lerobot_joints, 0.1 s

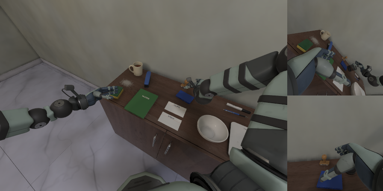R joints 146 33 -2 123 31 49 61, 533 -414 938, 75 11 -65, 26 -95 15, 81, tips 13 -10 103, 18 89 104, 3 90 105, -11 90 102. L joints 125 41 27 114 -33 -7 27, 491 29 1025, -21 -98 2, -91 20 37, 81, tips 13 10 103, 18 -89 104, 3 -89 105, -11 -90 102. Torso joints 665. Camera 130 -19 1395, 63 -16 -76, -24 -97 0
{"right_j1.pos": 145.6, "right_j2.pos": 33.2, "right_j3.pos": -2.2, "right_j4.pos": 123.0, "right_j5.pos": 30.9, "right_j6.pos": 49.3, "right_j7.pos": 60.5, "right_grip.pos": 100, "right_thumb_x.pos": 12.5, "right_thumb_y.pos": -10.3, "right_thumb_z.pos": 103.3, "right_index_x.pos": 17.8, "right_index_y.pos": 89.0, "right_index_z.pos": 104.3, "right_middle_x.pos": 3.3, "right_middle_y.pos": 89.6, "right_middle_z.pos": 105.3, "right_ring_x.pos": -10.6, "right_ring_y.pos": 89.9, "right_ring_z.pos": 102.2, "left_j1.pos": 125.2, "left_j2.pos": 41.3, "left_j3.pos": 26.9, "left_j4.pos": 114.2, "left_j5.pos": -32.8, "left_j6.pos": -6.8, "left_j7.pos": 26.6, "left_grip.pos": 100, "left_thumb_x.pos": 12.6, "left_thumb_y.pos": 10.3, "left_thumb_z.pos": 103.3, "left_index_x.pos": 17.8, "left_index_y.pos": -89.0, "left_index_z.pos": 104.3, "left_middle_x.pos": 3.3, "left_middle_y.pos": -89.5, "left_middle_z.pos": 105.3, "left_ring_x.pos": -10.6, "left_ring_y.pos": -90.1, "left_ring_z.pos": 102.1, "t1.pos": 665.2}

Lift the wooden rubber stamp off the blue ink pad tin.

{"right_j1.pos": 142.1, "right_j2.pos": 41.3, "right_j3.pos": 9.0, "right_j4.pos": 120.0, "right_j5.pos": 45.2, "right_j6.pos": 52.3, "right_j7.pos": 62.6, "right_grip.pos": 100, "right_thumb_x.pos": 12.5, "right_thumb_y.pos": -10.3, "right_thumb_z.pos": 103.3, "right_index_x.pos": 17.8, "right_index_y.pos": 89.0, "right_index_z.pos": 104.3, "right_middle_x.pos": 3.3, "right_middle_y.pos": 89.6, "right_middle_z.pos": 105.3, "right_ring_x.pos": -10.6, "right_ring_y.pos": 89.9, "right_ring_z.pos": 102.2, "left_j1.pos": 125.4, "left_j2.pos": 41.3, "left_j3.pos": 27.0, "left_j4.pos": 114.3, "left_j5.pos": -32.8, "left_j6.pos": -6.9, "left_j7.pos": 26.7, "left_grip.pos": 100, "left_thumb_x.pos": 12.6, "left_thumb_y.pos": 10.3, "left_thumb_z.pos": 103.3, "left_index_x.pos": 17.8, "left_index_y.pos": -89.0, "left_index_z.pos": 104.3, "left_middle_x.pos": 3.3, "left_middle_y.pos": -89.5, "left_middle_z.pos": 105.3, "left_ring_x.pos": -10.6, "left_ring_y.pos": -90.1, "left_ring_z.pos": 102.1, "t1.pos": 664.5}
